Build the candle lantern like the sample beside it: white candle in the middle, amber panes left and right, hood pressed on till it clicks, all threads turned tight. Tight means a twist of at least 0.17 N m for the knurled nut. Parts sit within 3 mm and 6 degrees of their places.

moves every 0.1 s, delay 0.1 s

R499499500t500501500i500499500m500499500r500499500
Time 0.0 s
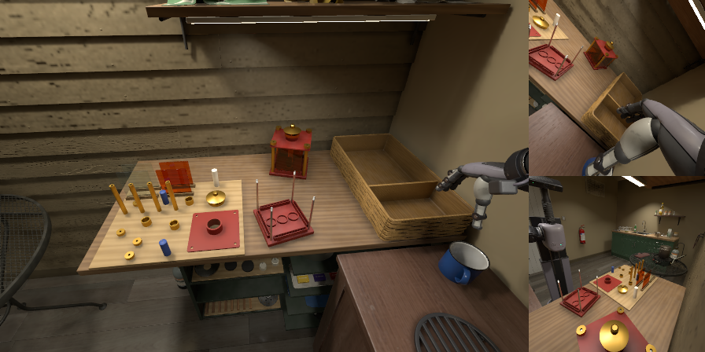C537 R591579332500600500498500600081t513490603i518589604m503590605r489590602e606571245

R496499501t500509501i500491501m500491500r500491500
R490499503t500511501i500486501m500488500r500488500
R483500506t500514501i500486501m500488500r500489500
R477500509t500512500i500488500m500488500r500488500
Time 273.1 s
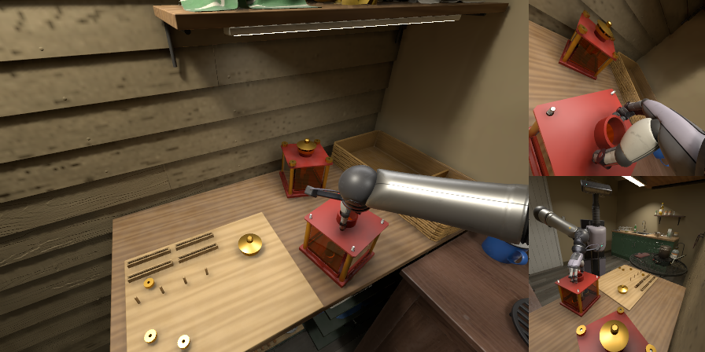C537 R550609352500600500553500585057t513504605i520574605m506574605r492534554e584544275

R496479500t500508500i500492500m500492500r500500501
R491467500t500511500i500488500m500488500
R478465501t500511500i500489500m500488500
R460474501t500503500i500495500m500494500e476485511
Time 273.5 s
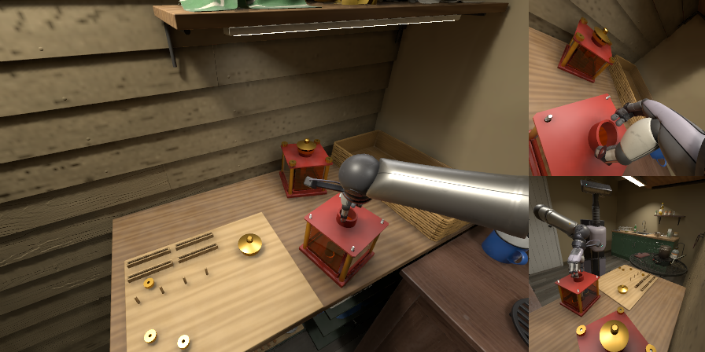C537 R548602352500600500553500585041t513512605i520565606m506566606r492534555e583542274

R443488503500499500500t500503500i500497500m500497500e466487521
R433500503t500500499e458490527
R431509504500499500500t500506499i499496499m500496499r500500499e453494529
R432517503500499500500t500502500i500499500m500499500r499500500e451499529
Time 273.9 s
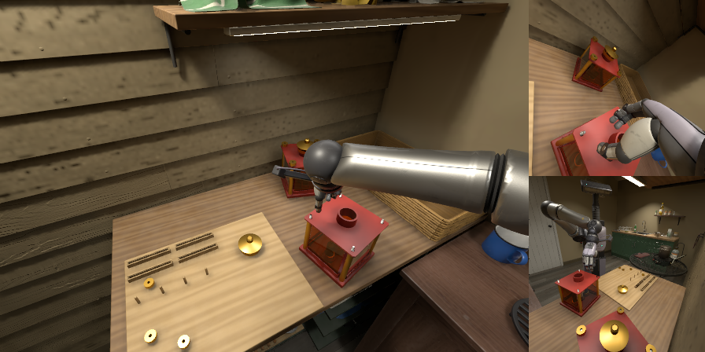C537 R531598353500600500552500585033t513515604i520561605m506561606r492534555e573537279

R434526503i500501500m500501500r500500501e451505529
R438534503500498501500r500500501e451511528
R442540503i500501500e452516526
R445544502e453522524
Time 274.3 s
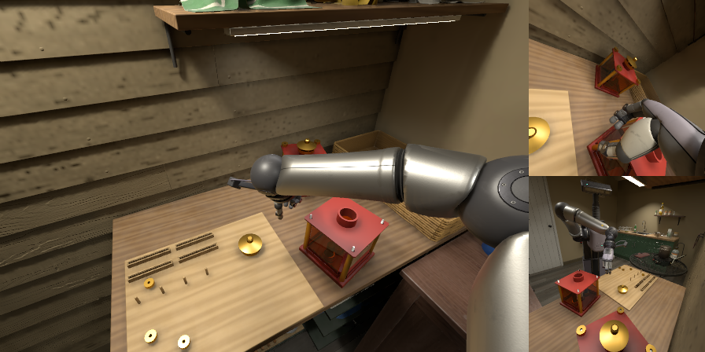C537 R507609355500600500551500586031t513517605i520561605m506561605r492534556e553539292

R449546502501499500500e454525522
R455546501e458528519
R466541501
R479531500
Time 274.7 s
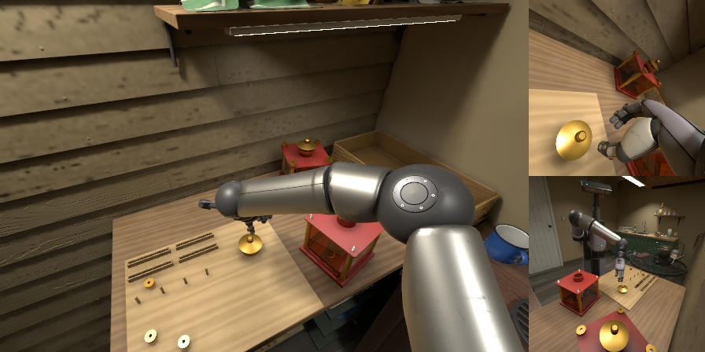C537 R493622356500600500550500587031t513517605i520561605m506561605r492534556e541546297

R490520499
R497510499
hold
R500501499
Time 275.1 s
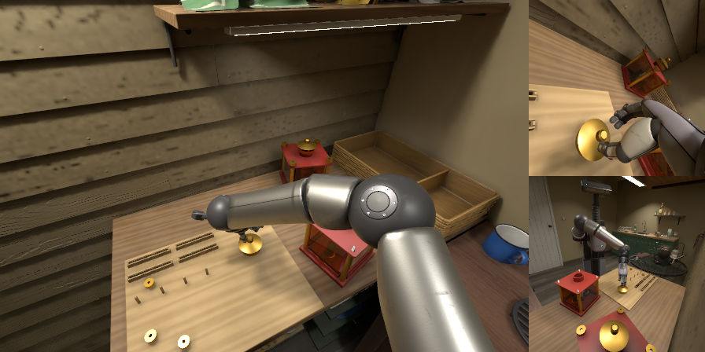C537 R489629356500600501550499587031t513517605i520561605m506561605r492534556e535551300

hold
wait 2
R500504499
R500508499
R500512500499500500500
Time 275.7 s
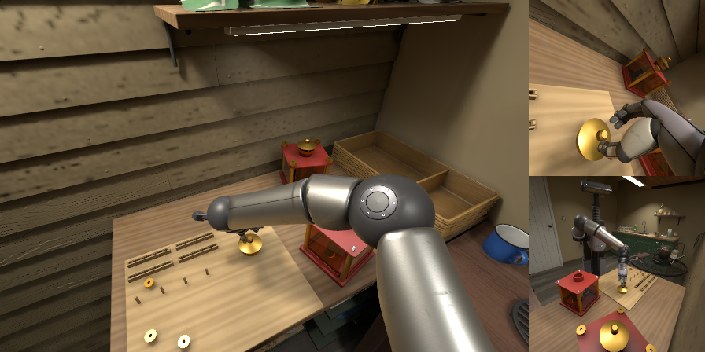C537 R489630356500600501550499587031t513517605i520561605m506561605r492534556e535551300

R500513500t500505500i500496500m500495500
R500510500t500506500i500495500
R499506499i500495500m500495500
R499502499t499505500i500495500m500494500
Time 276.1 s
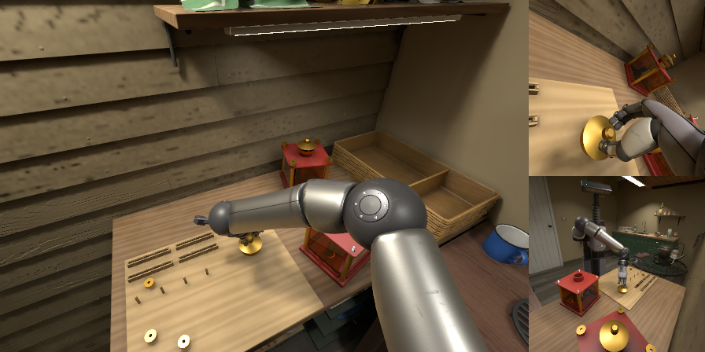C537 R489634356500600500550500587023t513522605i520557605m506557605r492534556e534554301

R499501499t499504500i500495500m500494500
Rt500504500i500495500m500494500
Rt500505500i500495500m500494500
Rt500501500i500495500m500499500
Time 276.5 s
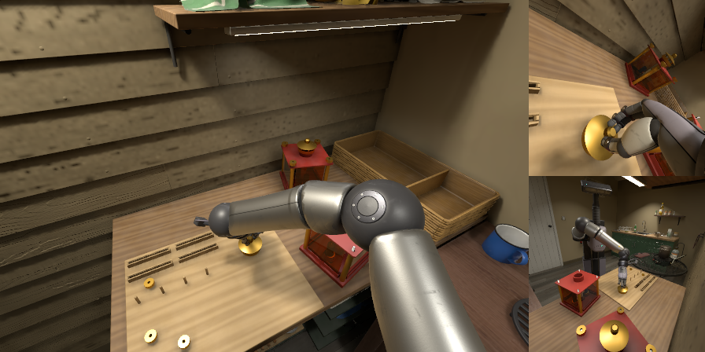C537 R489635356500600500550500587014t513525605i520552605m506551606r492534556e534554301

Rt500505499i500498500m499497499
Rt501513496i499495498m499494497r500500498
Rt502520492i498492496m499490495
Rt502516494i498493497m500492496r500500497
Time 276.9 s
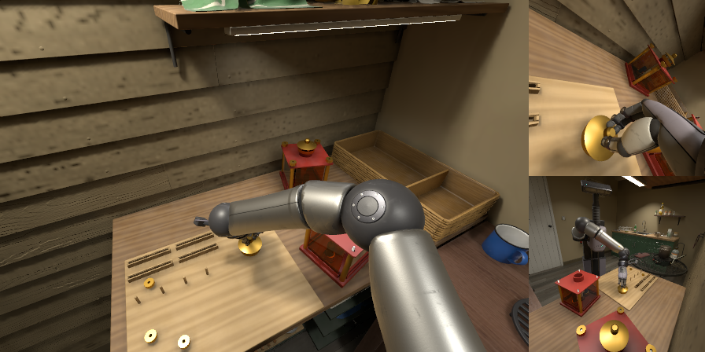C537 R489635356500600500550500587011t512527605i520550606m505550606r492534555e534554301

Rt502516494i499492497m500491496
R500496499t502516495r500500498
R501489499r500500498
R505477499
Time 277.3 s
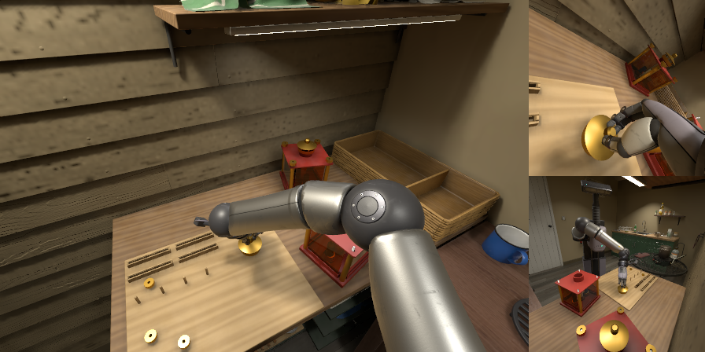C537 R489635356500600500550500587010t513527604i521550605m506550605r492534552e534553301

R513464499500499500500r500500498e521480492
R524453498e531474488
R534446497t502518494i497491497r500500498e540471483
R540443497500499500500t502520493i497490497m499490496r500501498e543470479
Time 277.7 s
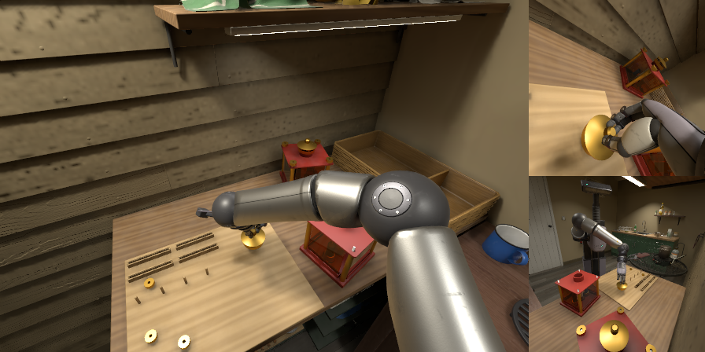C537 R494623356500600500549500587010t513527604i521550605m506550605r492534550e543546297

R542442497t503522492i497489496m499489495e544473476
R544443497500499500500r500501498
R545446497500498500500r500501499
R550453496r500501499
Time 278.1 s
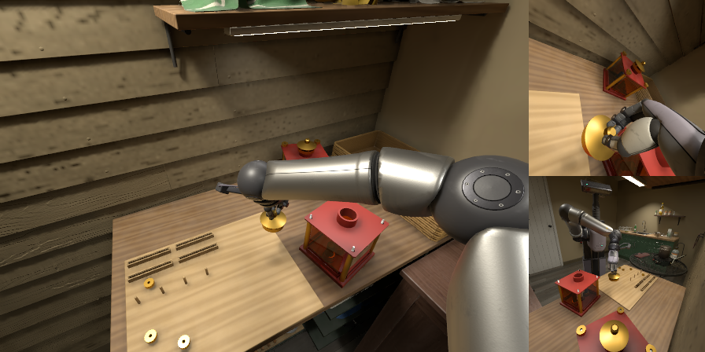C537 R508604355500600500548500588010t513528605i520550605m505550606r492535548e557537288

R557463496500498500500e547494471
R564475495e550502471
R568485495499498500500e551509471
R567492496e547513472
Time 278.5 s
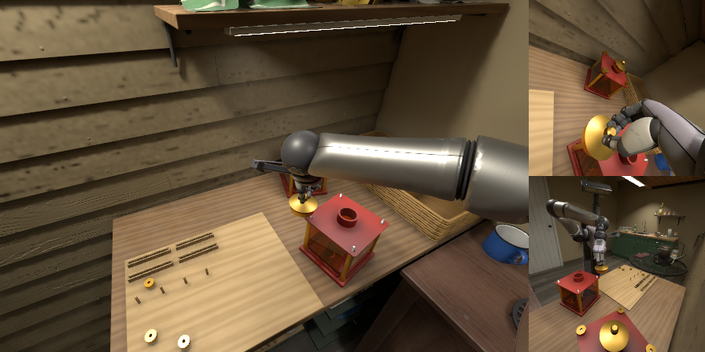C537 R528592354499600500546500589010t513528605i520550605m505550606r492536547e573536278

R562498496500498499500e541516474
R548504497
R530508497500499499500
R514508499
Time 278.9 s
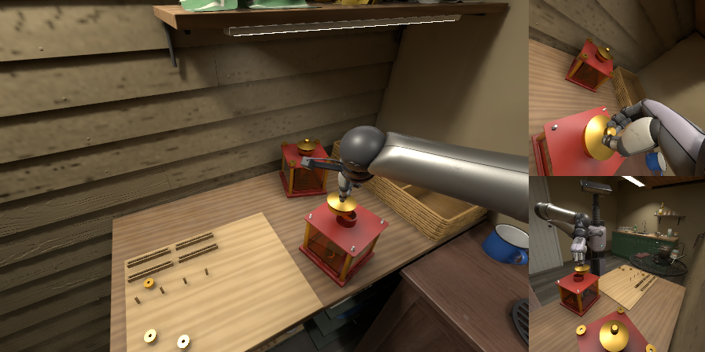C537 R546592352499600500544500590010t513528605i520550605m505550606r492536547e583540272

R504507499t501518493i499490496m499490495
Rt501515495i499492497m500492496r500501499
R499503499
hold
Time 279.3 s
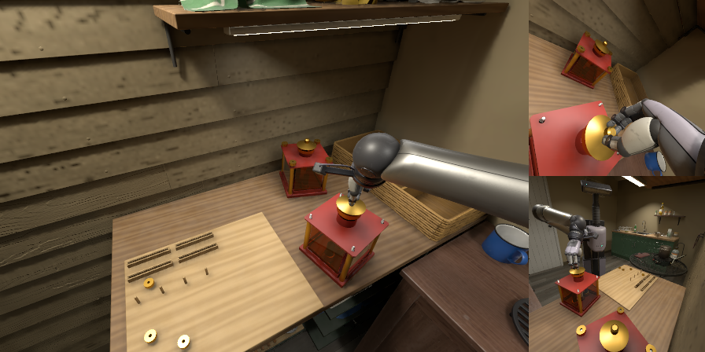C537 R550594352500600500544501590010t512527605i520550605m505550606r492536547e586542270

hold
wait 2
R499500499
R498502498501500500500
R498503498
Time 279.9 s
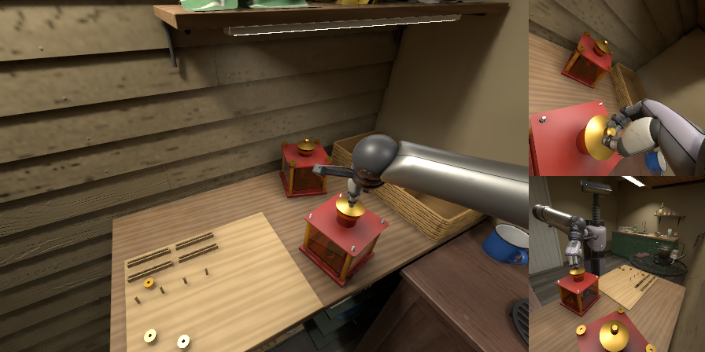C537 R550595352500600500544500590010t512527605i520550605m506550606r492537546e586542271

R498504499
R499504499
R499505499
R499505499
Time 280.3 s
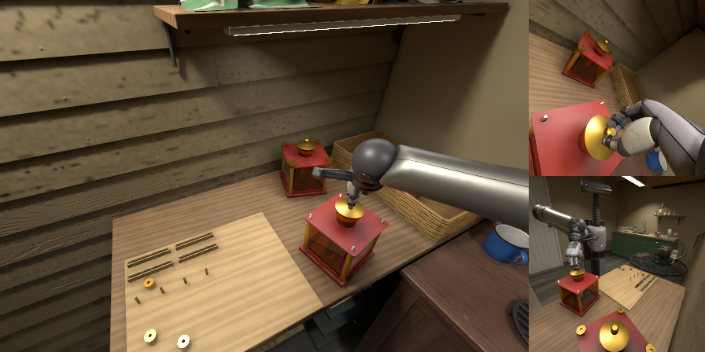C537 R550596352500600500544500590010t512527605i520550605m506550606r492537546e586542271

R499505499
R499505500
R499505500
R499507499
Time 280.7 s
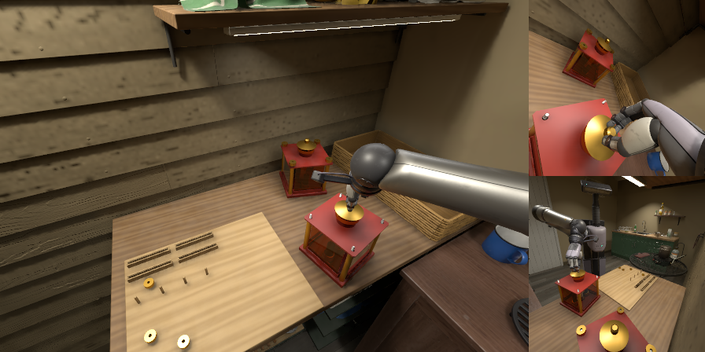C537 R550598352500600501544500590010t512527605i520550605m506550605r492537546e586543271

R499509499t502518494i498491497m499491496
R499510500t503520493i498490497m499490496
R500512500t503522491i498489496m499489495
R500514500
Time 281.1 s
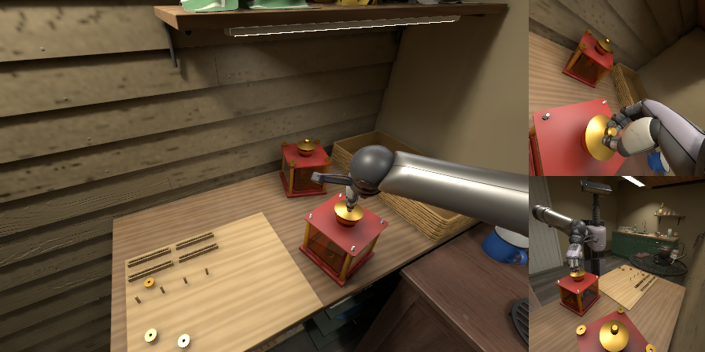C537 R550599352500600502544499590010t512527605i520550605m506550605r492537546e586543272

R500516500
Ri498490496
hold
hold
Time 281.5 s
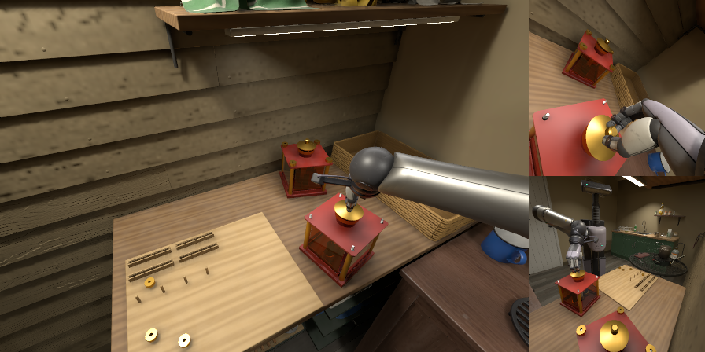C537 R550599353500600503544498590009t512527604i520549605m506549604r492537546e586543272

R500516500497500500500
R499517500495500500500
R499518500
R500520500
R499521499
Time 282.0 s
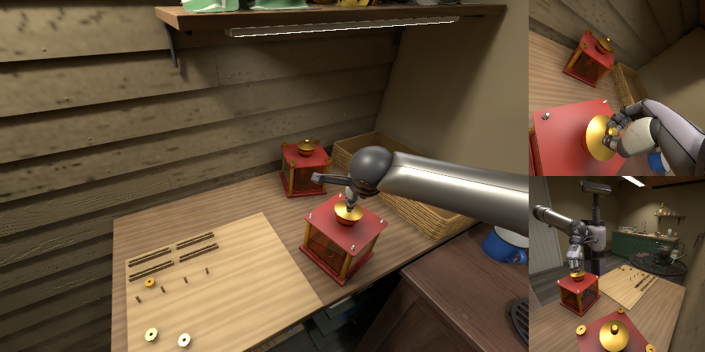C537 R550599353500600501544499590009t512527604i520549605m506549604r492537546e586543273

R499522499
R499524499
R499525499
R499526499
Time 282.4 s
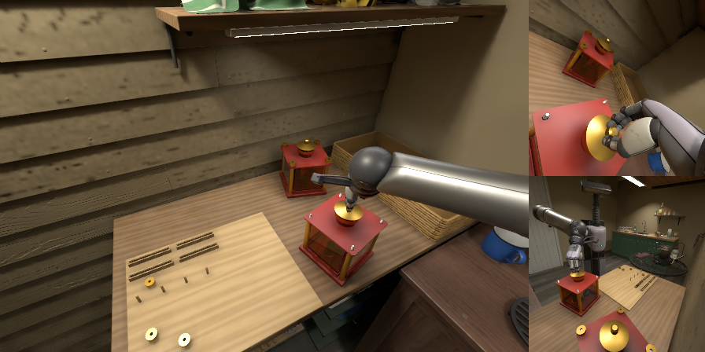C537 R550599354500600502544498590009t512527604i520549605m506549604r492537546e586543273

hold
hold
R500502504499500500500
hold
hold
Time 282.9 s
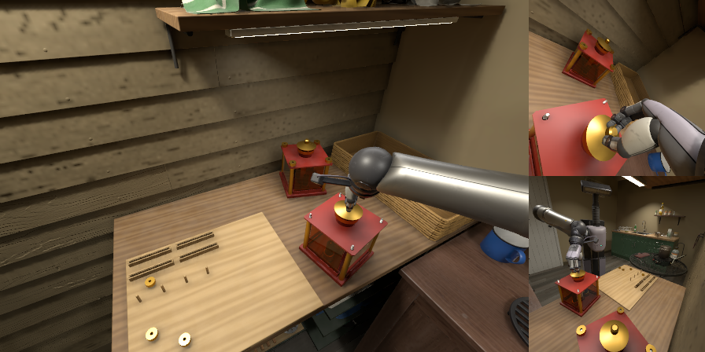C537 R550599354500600502544499590009t512527604i520549605m506549604r492537546e586543273

R499503502500500500500
hold
hold
R499501501499500500500
R499499501498500500500
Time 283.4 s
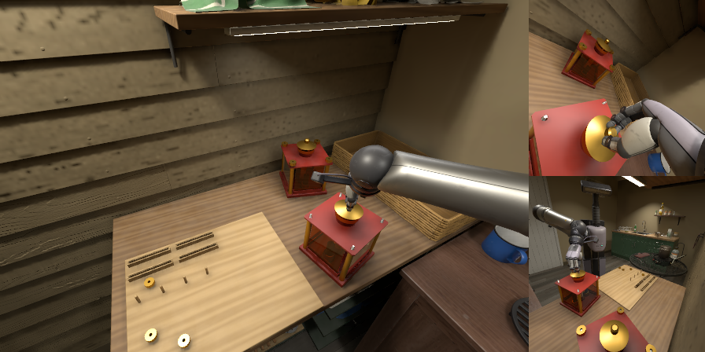C537 R550599353500600502544498590010t512526604i520548605m506549604r492537546e586543272

R499498502
hold
R499498501
hold
